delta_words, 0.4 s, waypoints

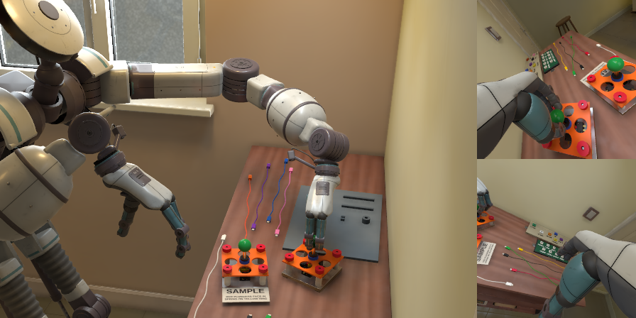R -170 740 1108, 0 100 0, 92 0 -40, 119, tips 21 -14 152, 30 130 154, 6 130 155. L 210 948 1417, 1 100 -2, 14 2 99, 26, tips 22 -36 153, 33 -83 155, 9 -82 154. Base. Camera 1059, 0 45 89, 100 -1 0

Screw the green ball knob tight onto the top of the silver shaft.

R right 0 tipaway 0 L left 1 up 1 near 1 tipaway 1 ccw 9 open 2t501500500i500499500m500499500 B500500500
